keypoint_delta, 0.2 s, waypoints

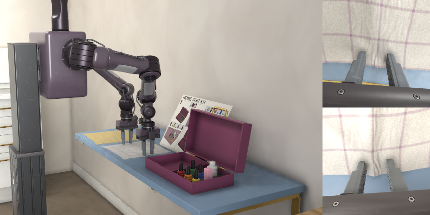R -64 593 2043, 0 100 0, 87 0 50, 32. L -184 593 2249, 0 100 0, -87 0 -50, 32. Base. Camera 607, 0 18 98, 100 0 0

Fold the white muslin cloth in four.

R501502500503500501495500497 L500501500503500503495500498 B500500500
